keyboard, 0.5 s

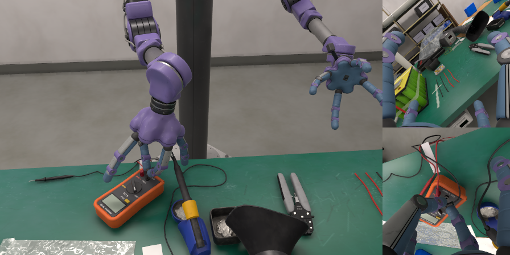R -111 645 638, -23 96 -15, 54 0 -84, 4, tips 0 -11 178, 115 0 177, 0 12 178, -115 0 177. L 477 566 853, -22 7 -97, -97 -13 21, 195, tips 0 110 179, 110 0 179, 0 -110 179, -110 0 179. Camera 723, 0 62 78, 100 0 0

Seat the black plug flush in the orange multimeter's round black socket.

R> a2 f9 s2 k1 e13 j3 x4 thumb 0 8 -5 middle 0 -10 -9
